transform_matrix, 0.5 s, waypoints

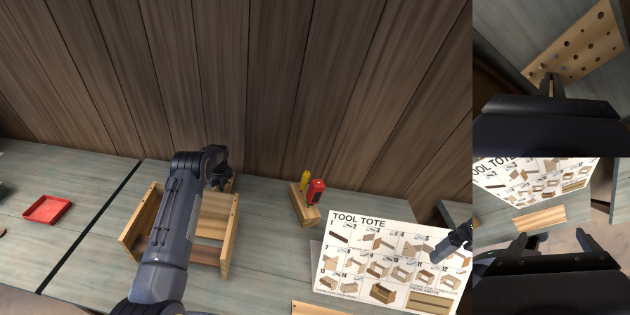R 390 -320 396, -1 0 -100, -1 -100 0, 100. L 637 354 46, 0 0 -100, 85 -52 0, 6. Base. Head 23 42. Camera 51 32 850, 68 29 -67, 38 -92 0
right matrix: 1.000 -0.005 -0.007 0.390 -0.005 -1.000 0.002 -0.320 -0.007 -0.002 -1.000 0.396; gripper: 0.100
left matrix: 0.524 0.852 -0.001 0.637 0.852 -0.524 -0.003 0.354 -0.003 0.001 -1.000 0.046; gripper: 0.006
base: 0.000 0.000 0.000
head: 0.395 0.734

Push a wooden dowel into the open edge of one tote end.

left matrix: 0.524 0.852 0.001 0.619 0.852 -0.524 -0.002 0.369 -0.002 0.002 -1.000 0.144; gripper: 0.000
